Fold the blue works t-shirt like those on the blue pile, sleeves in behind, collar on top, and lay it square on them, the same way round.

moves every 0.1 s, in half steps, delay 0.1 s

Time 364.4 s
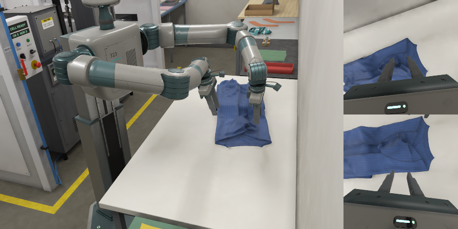C529 R544686590530594514468524408045e495607503 L590686566514597521468525409045e573601634

R494502484501474489500 L509500498502476487500
R495504483501472489500 L511500498502474485500
R495504483502470487500 L513502497504472483500
R497504481502470487500 L513502497504470483500
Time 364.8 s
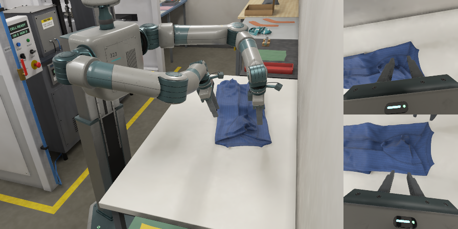C529 R544686588533593519483525405045e492608496 L592687565518595525482528406045e573602630

R496504480502468487500 L513504497504468483500
R496504480501466486500 L513504497503466482500
R496506480502462485500e476504454 L511506498504464480500
R497508481502460485500e475502453 L510506499506464479500
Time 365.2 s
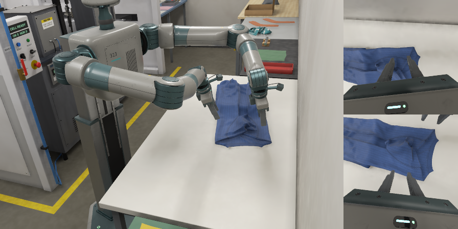C529 R544687585536590527504527404045e488609489 L595688565521593531504531405045e573603625

R497508479504460483500e475502456 L510508499506462479500
R497510479504460483500 L510508499506462479500
R496510480503458482500 L509508498504460478500
R496512480503458482500 L507508499504460478500
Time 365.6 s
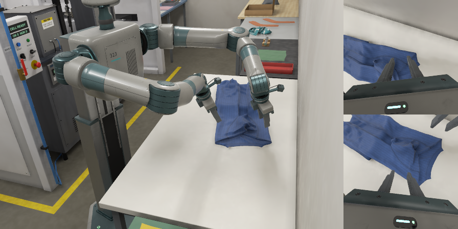C529 R544690581536585539534527410045e484609481 L598690565525588541533532411045e572606618

R494512481503456482500 L506510500504458478500
R495512483502458485500 L504510502504458478500
R497512481501458483500 L501512502504460478500
R498514483501458483500e489486481 L500514500504460478500
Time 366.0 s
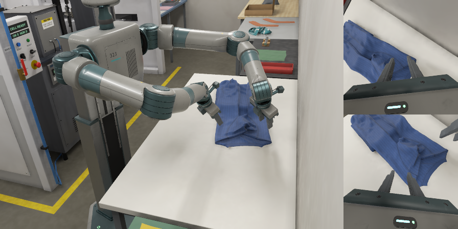C529 R544692578534581548556524420045e481609476 L599692565525584548556529422045e570609612

R500516484504458483500 L498514501504462478500e488512452
R502516485504460483500 L498516501506462479500e485504447
R502514485504462483500 L498514501506464479500e484504448
R501516486501462483500 L500516500504464480500
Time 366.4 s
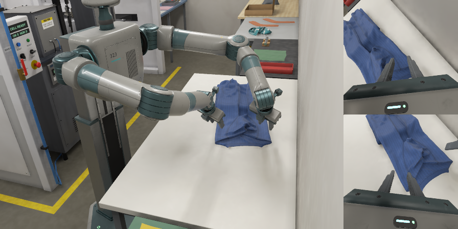C529 R544695575529577557576518437045e479609473 L599695565523579557576522439045e568610604

R502518487501464486500 L498516501503466482500
R502518490501466486500 L498518501503468482500
R502518490502468487500 L496518501504472483500
R503516492502470487500 L496516501504472483500
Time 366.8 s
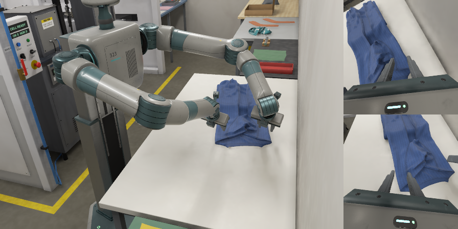C529 R545698573522574563589512455045e476619472 L600698565519576563589514456045e566614598

R503516492502472487500 L496516501504474486500
R503516492501474489500 L496514501502476487500
R503516492501476489500 L496514501502478487500
R503514492501478489500 L496514501502478487500
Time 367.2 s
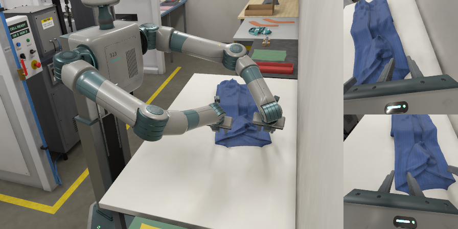C529 R546702571516572567596506471045e474628473 L599701565514573567596508472045e563618594

R505514493502478490500 L496514501502480487500
R503512495501480492500 L496512501501480489500
R500508497500486494500 L496506501501488492500
hold
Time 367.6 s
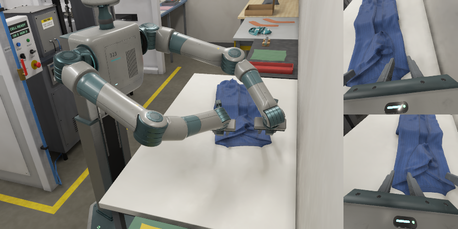C529 R547704570511571570599501484045e473633475 L599704565511571570599501484045e561621590

hold
hold
hold
hold
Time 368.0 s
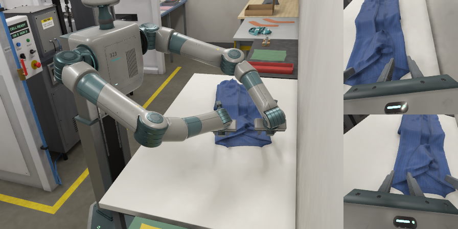C529 R548704570511571570599500485045e473634475 L599705565511571570599500485045e561621590

hold
R498498501
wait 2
R498500501 L497498503
R498502501 L494500505
R498504504 L494504508
